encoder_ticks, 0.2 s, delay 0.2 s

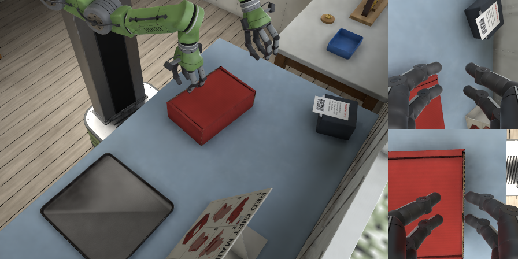R joints -20 -8 73 47 121 147 -39, 493 -47 132, 0 0 -100, -100 1 0, 33, tips 19 -24 146, 18 25 147, -18 24 147, -18 -24 147. L joints -1 -15 68 69 148 105 -38, 617 184 199, 58 -3 -82, 81 -9 58, 32, tips 18 24 146, 18 -24 147, -18 -23 147, -18 23 147. Torso joints 700. Base. Camera 1102 -607 976, -43 42 -80, 69 73 1
1820,1952,2882,2588,3420,3721,1609,33,19,-24,146,18,25,147,-18,24,147,-18,-24,147,2037,1879,2822,2834,3732,3245,1619,32,18,24,146,18,-24,147,-18,-23,147,-18,23,147,700,0,0,2048

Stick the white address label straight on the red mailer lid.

1875,2019,2846,2546,3439,3697,1574,19,19,-17,146,18,17,147,-18,17,147,-18,-14,147,2002,2108,2564,2711,3684,2873,2021,19,18,18,145,18,-15,145,-18,-15,145,-18,16,145,701,0,0,2048
